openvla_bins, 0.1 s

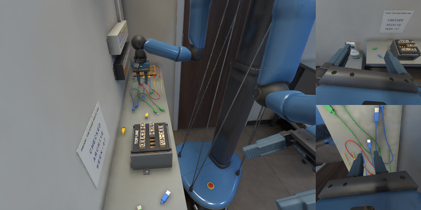R -88 -136 936, 4 81 59, -100 7 -3, 30. L 182 118 268, -89 40 22, 2 -46 89, 94. Base. Camera 552, -3 -80 -59

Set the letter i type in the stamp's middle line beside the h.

127 118 144 128 128 128 82 128 128 128 128 128 128 255 128 128 128
